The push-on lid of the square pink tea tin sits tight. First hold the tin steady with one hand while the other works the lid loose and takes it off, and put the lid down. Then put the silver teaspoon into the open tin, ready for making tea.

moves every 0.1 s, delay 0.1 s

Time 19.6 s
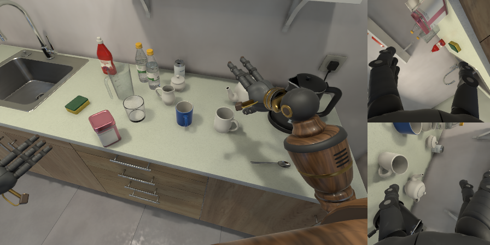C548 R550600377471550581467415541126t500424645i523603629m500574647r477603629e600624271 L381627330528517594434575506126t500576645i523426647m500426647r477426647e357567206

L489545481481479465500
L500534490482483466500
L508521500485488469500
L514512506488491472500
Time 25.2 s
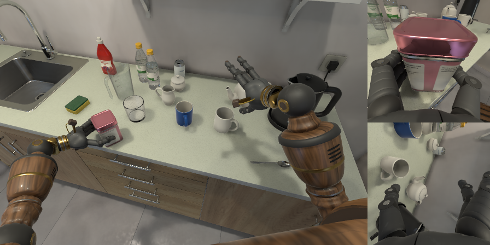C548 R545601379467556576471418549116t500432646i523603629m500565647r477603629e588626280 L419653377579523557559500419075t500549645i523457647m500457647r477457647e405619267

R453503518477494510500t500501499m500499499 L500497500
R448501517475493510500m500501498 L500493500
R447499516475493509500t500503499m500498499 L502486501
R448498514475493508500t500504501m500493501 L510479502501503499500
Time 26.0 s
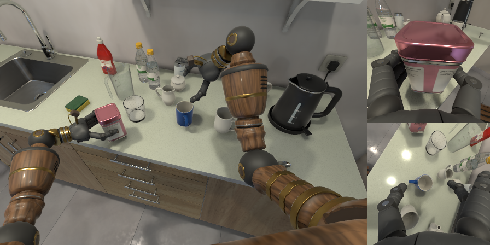C548 R504602391443580519474460588086t500443647i523598633m500547649r477598633e548607311 L428642378583522551552500415075t500549645i523457647m500457647r477457647e408620268

R460499505481496502500i500504496m500509498r500504496 L543472509501510500500
R464498503483497502500 L542475510501509500500
R468498500485498502500 L541480510500509500500
R475499499488499501500 L535486509499507500500
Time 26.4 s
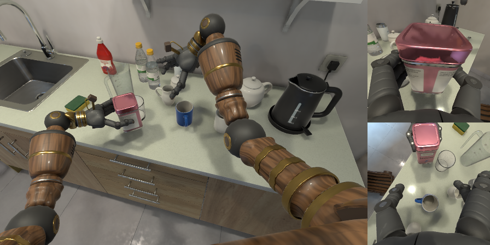C548 R485602393439579490469488594107t500437645i523599632m500561647r477599632e538588321 L447631382590522539540501408075t500549645i523457647m500457647r477457647e417617277

R485499498493499500500 L523491507499504500500
R492499498497500500500 L512495504500502500500
R497499498499500500500 L505497501
hold
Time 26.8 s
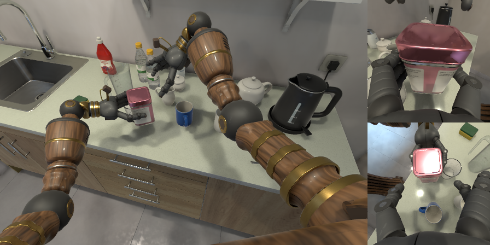C548 R477602392439577479467500595108t500436645i523599632m500562646r477599632e534579324 L458627386592522532532500405075t500549645i523457647m500457647r477457647e423614283

hold
hold
hold
R497504498t500499500m500501500
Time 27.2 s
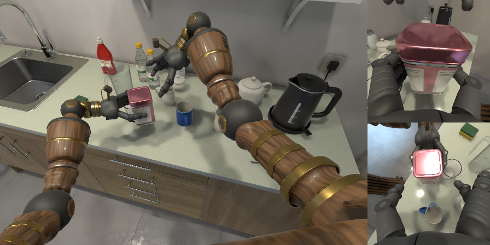C548 R477602392439577479467500595108t500436645i523599632m500562646r477599632e534578324 L458627386592522532532500405075t500549645i523457647m500457647r477457647e423614284

R492508496500501500500
R486514492501502500500m500501500
R481518489
R478517489501501500500
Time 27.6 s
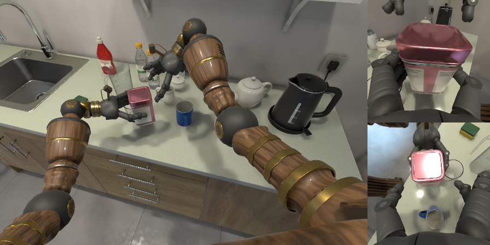C548 R472607390439577481469500595109t500435645i523599632m500563647r477599632e532582322 L458627386592522532532500405075t500549645i523457647m500457647r477457647e423614284

R479512491t500505500i500503497m500496500r500503497
R481507492t500513500m500488500
R485503494m500488500
R489501496m500488500
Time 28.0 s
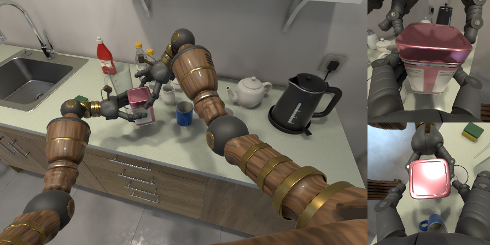C548 R464612386439577481470499595095t500442645i523598633m500555647r477598633e527586318 L458627386592522532532500405075t500549645i523457647m500457647r477457647e423614284

R494499497t500505500i500504496m500500501r500504496
R498499498t500504499m500502500 L500498500
Rt500506499
Rt500501500m500490500
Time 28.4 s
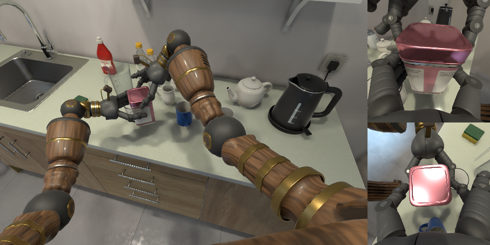C548 R461612386439577481470499595088t500449645i523598633m500554647r477598633e525586318 L458627386592522532533500405075t500549645i523457646m500457647r477457647e423614284

Rt500513500i500502499m500469498r500502499
Rt500526498i500499501m500451491r500499501
Rt500531496i500495504m500449488r500495504
Rt500535494i500493505m500448486r500493505
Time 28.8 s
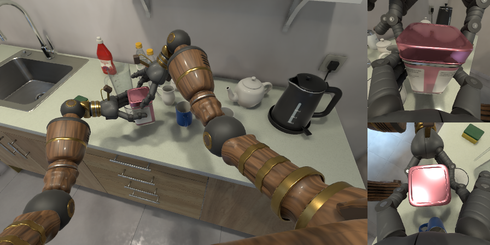C548 R461612386439577482470499595083t500449645i523598633m500550647r477598633e525585318 L458627386592522532532500405075t500550645i523457646m500457646r477457646e423614284

R500498498i500493505r500493505
R500496498i500495503r500495503
R500494499i500494504r500494504
R500490499i500494504r500494504
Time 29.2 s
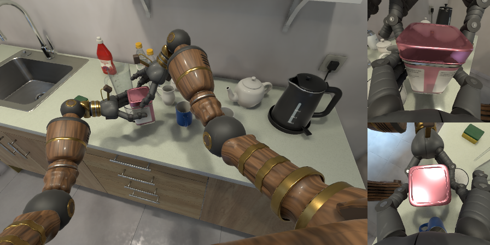C548 R461611386439577482470499595082t500450645i523590639m500550647r477590639e525585318 L458626386592522532532501405075t500550645i523458646m500457646r477457646e423614284

R501487499i500494503r500494503
R501486499
R501485499
R503484500i500496502r500496502
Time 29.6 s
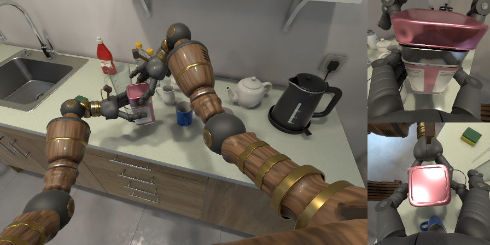C548 R461606386439577481470499595082t500450645i523583643m500550647r477583643e525584318 L458627386592522532532500405075t500550645i523457646m500457646r477457646e423614284

R505485500
R505489500i500495502r500495502
R504493500
R502496500
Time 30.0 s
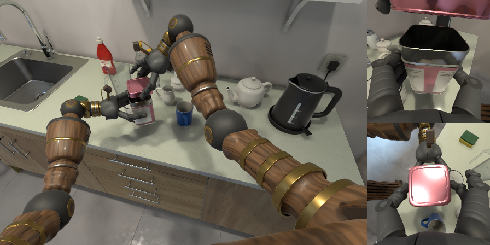C548 R463601386439577481470499595082t500450645i523578645m500550647r477578645e525582320 L458627386592522532532500405075t500550645i523457646m500457646r477457646e423614284

hold
hold
R504499500 L498499498
R509499501 L496500496
R517503501500501501500 L497504493500498500500
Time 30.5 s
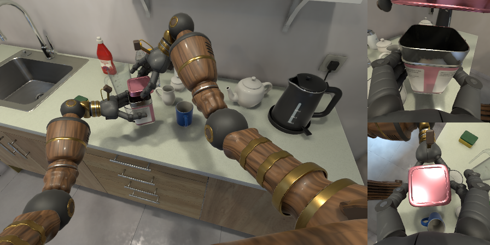C548 R464600386439577481470499595082t500450645i523577645m500550647r477577645e526582320 L458627386592522532532500405075t500550645i523457646m500457646r477457646e423614284

R524509499500502501500 L500508491500497500500
R532518495500504502500 L506514489500495500500
R538525490501505502500 L510519488500493500500
R540531484501506502500 L512524490499492499500
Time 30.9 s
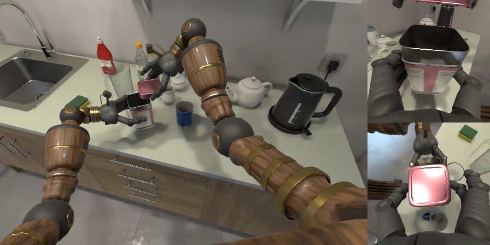C548 R474605386437576484473498596082t500450645i523577645m500550647r477577645e532590318 L458631382591522536537500407075t500549645i523457646m500457646r477457646e424619278

R540532481502506502500 L511523494500491499500
R541533479502506501500 L509520498500492500500
R541533477502506501500 L507514500500495500500
R539533476502505500500 L504507500500497500500
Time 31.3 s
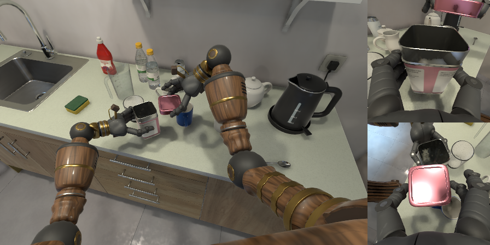C548 R492619379434575492483495598082t500450645i523577645m500550647r477577645e544611307 L462641380585522547548499413075t500549645i523457646m500457646r477457646e429626269

R537534475501505499500 L502502500
R534536476501505499500 L500499500
R532538477501504499500
R528540479501503499500
